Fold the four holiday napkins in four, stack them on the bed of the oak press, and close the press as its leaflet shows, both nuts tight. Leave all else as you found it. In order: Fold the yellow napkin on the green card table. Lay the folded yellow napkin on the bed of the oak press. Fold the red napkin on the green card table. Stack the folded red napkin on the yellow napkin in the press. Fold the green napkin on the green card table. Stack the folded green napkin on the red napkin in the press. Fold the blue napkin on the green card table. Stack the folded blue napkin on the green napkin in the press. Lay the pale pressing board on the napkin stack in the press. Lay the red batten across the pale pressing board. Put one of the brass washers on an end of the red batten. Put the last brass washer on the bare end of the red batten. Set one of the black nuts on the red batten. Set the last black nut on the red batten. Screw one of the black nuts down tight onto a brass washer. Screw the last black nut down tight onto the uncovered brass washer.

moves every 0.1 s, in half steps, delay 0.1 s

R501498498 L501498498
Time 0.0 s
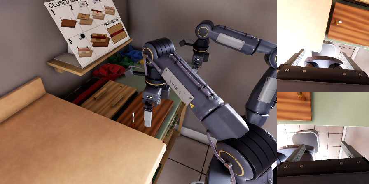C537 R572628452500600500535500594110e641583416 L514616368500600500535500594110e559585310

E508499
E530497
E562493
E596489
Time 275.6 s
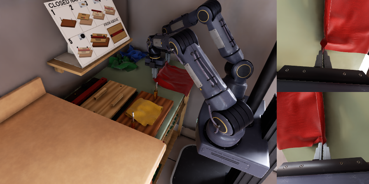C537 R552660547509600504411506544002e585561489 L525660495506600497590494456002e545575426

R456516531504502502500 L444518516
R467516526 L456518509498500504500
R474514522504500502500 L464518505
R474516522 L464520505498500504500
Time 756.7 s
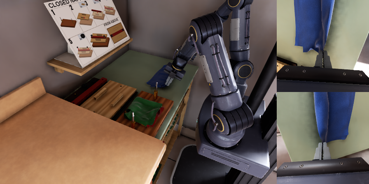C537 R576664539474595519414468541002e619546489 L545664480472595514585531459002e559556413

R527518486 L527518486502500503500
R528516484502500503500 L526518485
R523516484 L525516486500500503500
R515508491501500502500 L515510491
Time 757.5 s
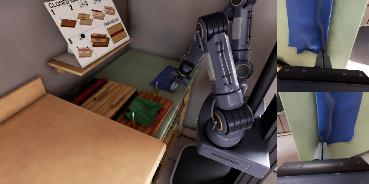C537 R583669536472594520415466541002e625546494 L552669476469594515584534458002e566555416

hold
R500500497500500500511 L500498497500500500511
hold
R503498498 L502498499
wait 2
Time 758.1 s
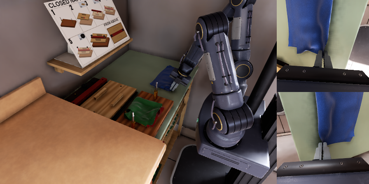C537 R583669536472594520415466541002e625546494 L552669476469594515584534458012e565555416

hold
R500498497500500500505 L500498497500500500505
L502498496
R502498499500500500504 L503498498500498500504
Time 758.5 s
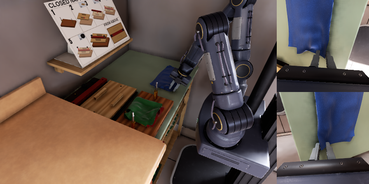C537 R583669536472594520415466541018e625546494 L552669476469594515584534458018e566555416

R503498498 L503500498
L503500498
R504498495 L504498495
R506498495 L506498495
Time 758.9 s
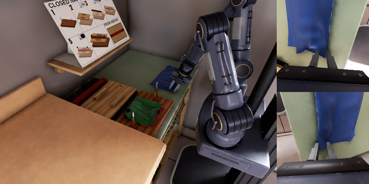C537 R584669536472594520415466541022e625546494 L553669476469594514585534459022e566555416

R509498493 L509498493
R514498492 L514500492
R515498491 L515498491
R517498489 L515498491
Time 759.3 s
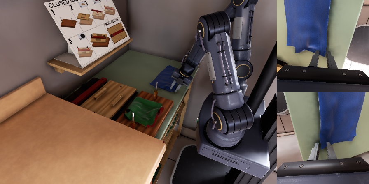C537 R586669535472594520415466541022e627546494 L555669475469594515585534459022e567555416

R517498489 L515498491
R514496492 L515496491500502500500
R506482495498504497500 L509482495498504497500
R499464498494508495500 L499466498495508494500
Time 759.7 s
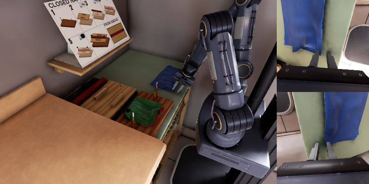C537 R589669534472594520415466541022e630545493 L558669474469594515584534458022e569554415

R493452501494510492500 L494454499494510492500
R494446502493512491500 L494446499493512491500
R496454501494510492500 L496454501493510491500
R499474498496506495500 L497474500
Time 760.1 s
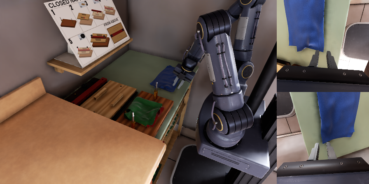C537 R588660534478596517417472548022e631543485 L557660474475596512583528451022e563552408

L502494499499502498500
R502498499
hold
hold
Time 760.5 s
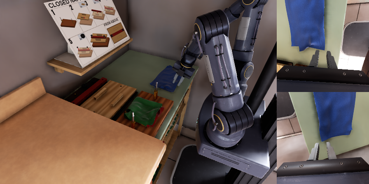C537 R588657534481597516418475551022e632542483 L557657474478597511582524449022e561552406

hold
L499500498
R500498497
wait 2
R483498501496516501500 L483500508496510498505
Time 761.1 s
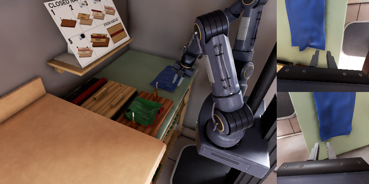C537 R588657534481597516418475551022e632542483 L557657474478597511582525449022e561552407

R465498504491530502500 L463498518494520495509
R454500505488538501500 L452500522492526493500
R455498504488538501500 L454498523492526493508
R457498503488538501500 L456498521492526493500
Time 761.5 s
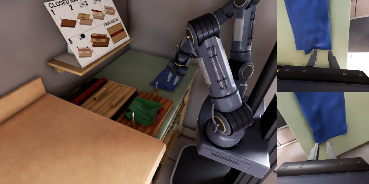C537 R580657535483598514431478569022e622543482 L549657478483598509575519436035e555555408

R457498503488538501500 L457496523492526493505
R455498504488538501500 L456496521491526492500
R456498506490538500500 L456498521492524493500
R462506507490536500500 L463508518494522495500
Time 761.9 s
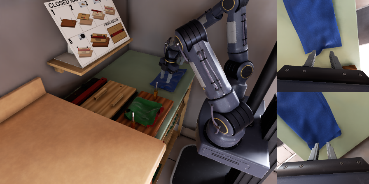C537 R571657537486599510452485587022e609546481 L540657483490599505562510423040e547561410

R466516506489536499500 L471518515496522495503
R468520507490536497500 L474522512496522495500
R468520507492538499500 L473522511496520495500
R469520506492536499500e443532501 L474522512496520495500
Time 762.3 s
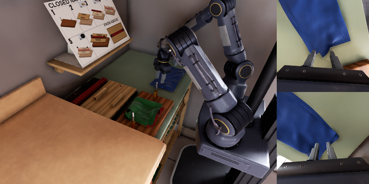C537 R563661538490599506477492597022e597551481 L533661487495600503549505413043e541568414

R469520506492536499500e443536501 L474522512498520494503
R466520506492536499500 L474522512498520494500
R469520506492534499500 L475522510496520495500
R482518503494522499500 L485518507498512497500
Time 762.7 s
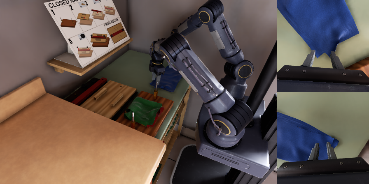C537 R556666540492600502504499600022e585558481 L527666490499600501536501407046e536575417

R494514499 L496516501
R500512497 L502516499
R503514498 L500516497501500502500
R502514499 L500516497
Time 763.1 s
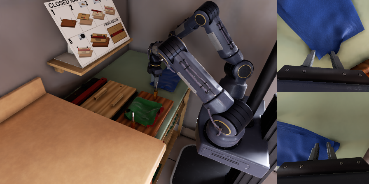C537 R555669541492600500511500599022e582561483 L526670491500600500533500405046e534579419

R500512497 L500514497
R500508497 L502508499
R502502499
hold
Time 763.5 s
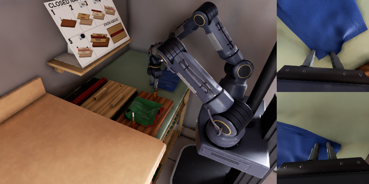C537 R555671540492600501511500599022e581562484 L526672491500600500533500405046e534580419

hold
R503500500 L502504499500500500496
R505500504 L501504502500500500491
R506500505 L500504503
R506500505 L500504503501500502490
R506502505 L500504503
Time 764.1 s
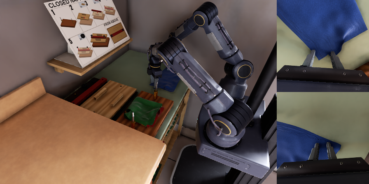C537 R555671541492600501511500599022e581562485 L526672491500600500532500405046e534581420

R506502505 L500504503500500500495
R506500505 L500504503
R506500505 L500504503501500502496
R506502505 L500504503
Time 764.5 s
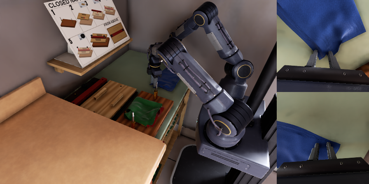C537 R556671542492600501511500599022e581562485 L525672492500600500532500405032e534581421

R506502505 L500504503500500500496
R508500507 L500504503
R508502507 L500504503
hold
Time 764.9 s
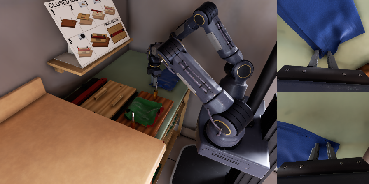C537 R557671543492600501511500599022e581562486 L525672492500600500532500405025e534582421

hold
hold
R503488500 L502490499
R503474500e503494488 L502474499
R502464499 L502464499
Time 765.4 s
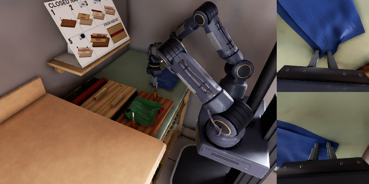C537 R557671544492600501511500599022e582562487 L525671493500600500532499405024e534582421

R504464492500500500506 L503462500501502502506
R516468475501506502500 L507466512501514502500
R531472456501514504512 L515472526501528502511
R540474447502518506500 L517476532501534502500
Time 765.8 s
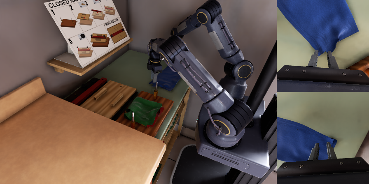C537 R558664542492600501512500599022e585558482 L526664494500600500528500404030e536579420

R541476445501518504518 L517476532500534503505
R540476444501518504500e542468450 L517476535501536502500
R537478443501518504521e541472448 L520478535501536502503
R523488439501518504500e531482448 L522490541499534498500
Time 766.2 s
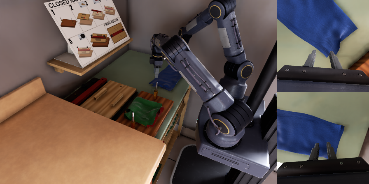C537 R567659531488599503525500597027e595550473 L529659501499600501503501400040e538581425

R507502437500514503505 L528502549499530496503
R497510437501514502500 L530512552498530494500
R497512437501514502503 L529510551498528494504
R497510434501514502500 L530510552498528494500
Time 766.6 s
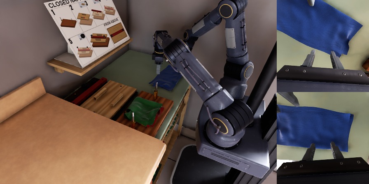C537 R569659519486599505536500593047e601547462 L534659511501600499480500402046e543589435

R499508440501512502500 L527510548499526493500
R499506460 L519508528499518496500
hold
R500500497498500501500
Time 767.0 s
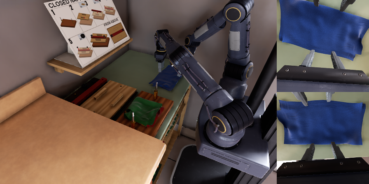C537 R569661507485599508544500590050e602547453 L540661521506600497463499407050e551601446

L499498498
R500498497
hold
hold
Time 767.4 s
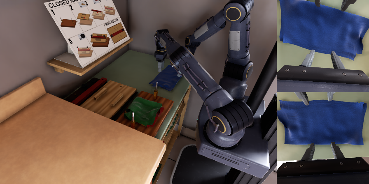C537 R568661507485599507544501590050e603547454 L539661521505600497463499407050e552601446

hold
hold
L502498496
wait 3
R497512500502502499500 L501512502501506502500
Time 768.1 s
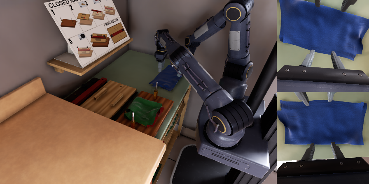C537 R568661507485599507544501590050e603547454 L540661521505600497463499407050e551601446

R494528502502506499500e467512510 L501526507501514502500
R492536503500508500500e462514517 L499536508501518502500
R494532505500506500500 L501532507504516502500
R497522502 L502524503
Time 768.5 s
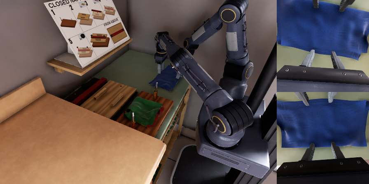C537 R567666508485599508547500588050e597549456 L539666523504600497455500411050e552604447

R499514498 L502514499
R500508497 L500510497500500500500
R500508497 L500508497
R502510499 L500508497
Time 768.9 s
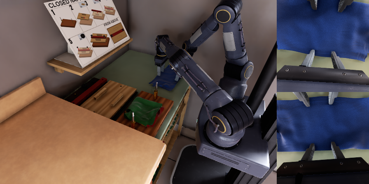C537 R567670508486599508548500588050e594550459 L540670523504600499452500412050e551605447

R502510499 L500508497
L500506497
hold
hold
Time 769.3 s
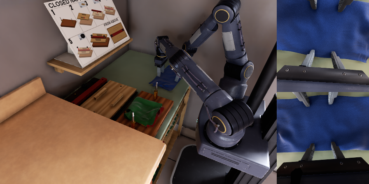C537 R567671508485599508548500588049e594551460 L540672523503600499452500412050e551606447

hold
R500504497501500502493 L502502499500500500492
hold
R500504497500500500500
L500502497
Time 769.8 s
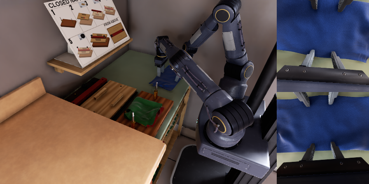C537 R567671508485598508548500588043e594551460 L540672523503600498452500412047e552606447

R502504499
hold
R502504499500500500494 L502502499500500500494
hold
hold
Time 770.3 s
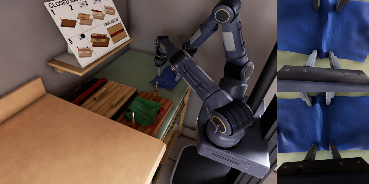C537 R566671508485599508548500588037e594551460 L539672523503600498452500412037e552606447

hold
R502504499500500500493 L500502497500500500494
hold
hold
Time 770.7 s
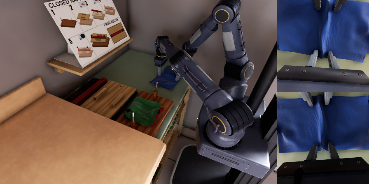C537 R567671508485599508548500588031e594551460 L539672523503600498452500412031e552606447

hold
R502504496500500500493 L502502499500500500493
hold
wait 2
R503504498500500500493 L500502497500500500494
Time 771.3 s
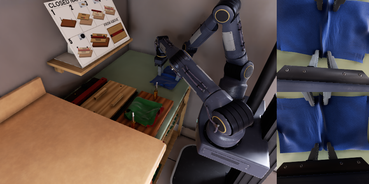C537 R566671508485599508548500588024e594551460 L540672523503600498452500412024e552606448

hold
hold
hold
R502504499500500500494 L500502497500500500494
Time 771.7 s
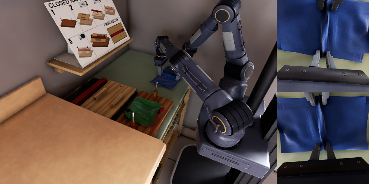C537 R567671508485599508548500588018e594551460 L539672523503600498452500412018e552606447

hold
hold
R500504497500500500495 L502502499500500500496
hold
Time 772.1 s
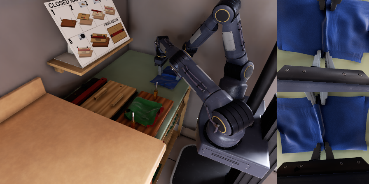C537 R567671508485599508548500588007e594551460 L539672523503600498452500412007e552606447

hold
R502504499500500500495 L500502497500500500495
hold
hold
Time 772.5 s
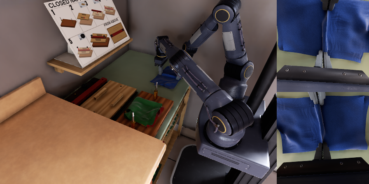C537 R567671508485599508548500588002e594551460 L539672523503600499452500412002e552606447

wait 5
R504488495 L502488493
R504474492 L503472490500502500500
R501466489 L503460490501502502500
R501464489 L503460490501500502500
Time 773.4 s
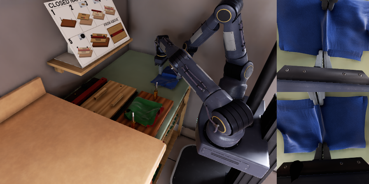C537 R567669508485599508548500588002e596550458 L540669523503600498452500413002e551604446

R501452492501494502500e526492462 L499452486501494502500
R501442492501488502500e537488463 L495442481500488500500
R501436492501486502500 L493434478500484500500
R499436493503486500500 L494436476500484500500
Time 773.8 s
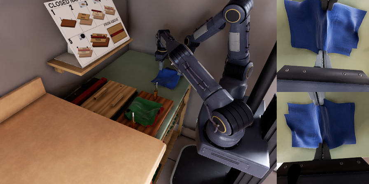C537 R567659506484598508545500590002e603548451 L539659520502600499455500411002e550597443

R501436494503484500500 L494436476501484502500
R503438490501484502500 L495436474501484502500
R511438481502482503500 L505436464500484500500
R519436473501480502500e560496464 L515436453500480497500e482446451
